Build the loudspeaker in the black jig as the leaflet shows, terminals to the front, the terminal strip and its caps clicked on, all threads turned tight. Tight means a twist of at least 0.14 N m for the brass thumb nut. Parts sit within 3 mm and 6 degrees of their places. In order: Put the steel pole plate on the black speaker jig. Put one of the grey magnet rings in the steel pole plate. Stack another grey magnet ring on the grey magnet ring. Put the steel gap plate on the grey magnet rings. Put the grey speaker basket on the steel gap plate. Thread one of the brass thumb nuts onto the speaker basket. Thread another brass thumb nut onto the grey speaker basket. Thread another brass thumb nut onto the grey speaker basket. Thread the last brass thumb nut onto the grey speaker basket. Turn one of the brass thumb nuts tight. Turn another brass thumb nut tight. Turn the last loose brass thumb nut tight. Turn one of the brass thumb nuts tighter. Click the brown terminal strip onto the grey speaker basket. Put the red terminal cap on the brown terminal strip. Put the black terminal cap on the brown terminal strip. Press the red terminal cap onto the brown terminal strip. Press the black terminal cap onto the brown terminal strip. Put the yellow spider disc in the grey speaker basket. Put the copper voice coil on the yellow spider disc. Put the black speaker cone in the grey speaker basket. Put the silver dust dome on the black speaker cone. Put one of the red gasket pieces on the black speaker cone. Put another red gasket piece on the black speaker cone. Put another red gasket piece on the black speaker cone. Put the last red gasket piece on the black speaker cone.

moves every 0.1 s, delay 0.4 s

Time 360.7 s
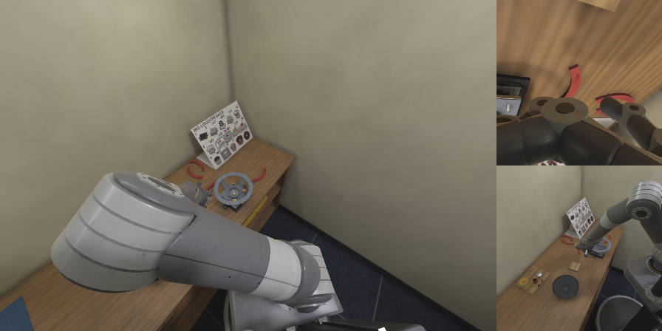C549 R434685361486585551407471522020t500489667i530447560m500532678r470445558e469545276

R456506476
R453506475500499501500
R453506475
R454506475500499500500
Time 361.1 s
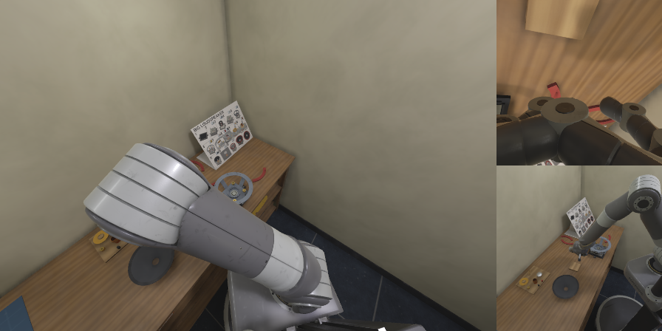C549 R417686352486585551407471522020t500489667i530447560m500532678r470445558e470545281

R454506475
R453506475
R453505475
R454505475
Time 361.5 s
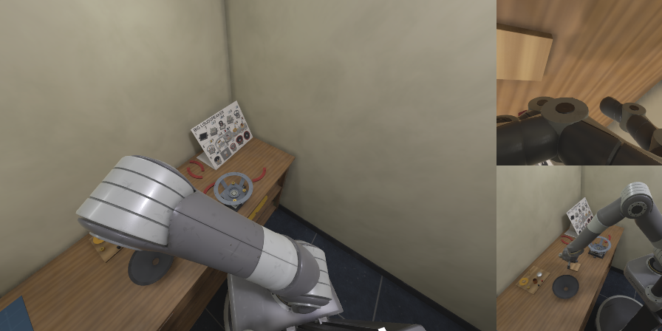C549 R399689343485585551407471521020t500489667i530447560m500532678r470445558e463551281

R454506475500499501500
R454506475
R454506475
R453505475
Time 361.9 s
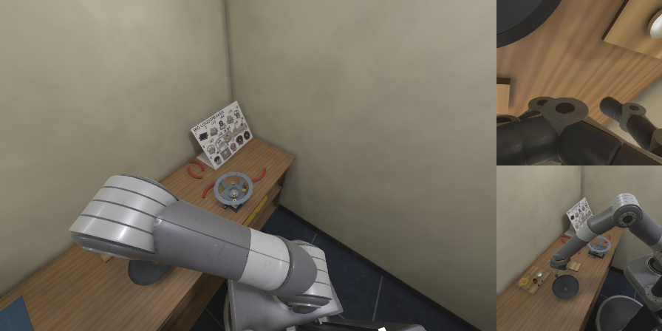C549 R379691332485585551407471521020t500489667i530447560m500532678r470445558e454561279

R454505476500499501500
R454506475
R456507476
R460510479
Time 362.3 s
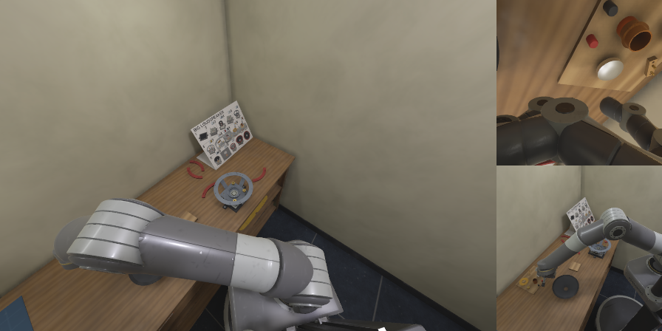C549 R355694320485585550407471521020t500489667i530447560m500532678r470445558e446574276

R466512483500499501500
R478517488
R489520495
R496514499
